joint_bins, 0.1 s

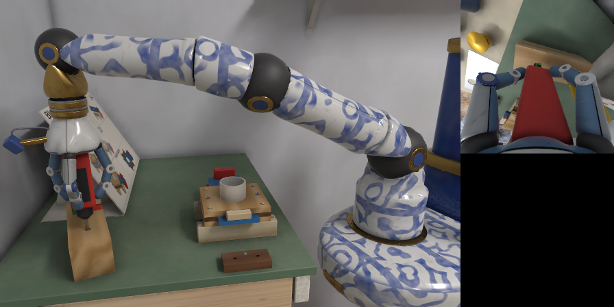R joints -1 59 -51 38 42 94 76, 659 -152 979, 1 -1 -100, -23 -97 1, 41, tips 0 -28 145, 27 15 146, -24 12 145. Torso joints 462. Base. Camera 639 493 1248, -37 -87 -31, -92 40 -1

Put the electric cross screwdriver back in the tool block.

128 128 128 128 128 128 128 45 128 109 136 152 144 143 104 139 143 128 128 128 128
